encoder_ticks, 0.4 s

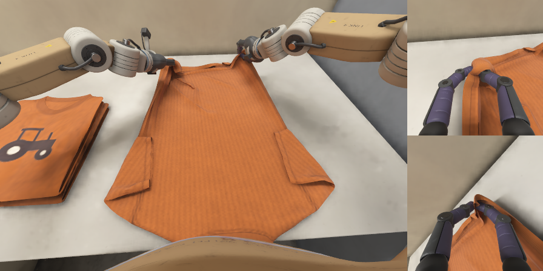R joints 105 23 -115 65 -26 -17 -90, 740 -225 865, 85 12 -52, -35 -60 -72, 0, tips 0 -6 147, 0 8 148. L joints 93 18 -87 72 -35 -29 -155, 689 73 866, 79 -32 -52, -28 -95 15, 0, tips 0 7 147, 0 -10 148. Torso joints 327. Base. Head -6 54. Camera 118 -8 1185, 57 -6 -82, -10 -99 0
3247,2315,739,2783,1752,1850,1024,0,0,-6,147,0,8,148,3102,2249,1056,2863,1652,1720,286,0,0,7,147,0,-10,148,327,0,0,2048,1982,2668

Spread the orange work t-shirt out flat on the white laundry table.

3257,2268,696,2757,1763,1873,936,0,0,29,120,0,-41,105,3107,2201,1045,2816,1652,1731,272,0,0,-30,121,0,40,106,327,0,0,2048,1982,2666
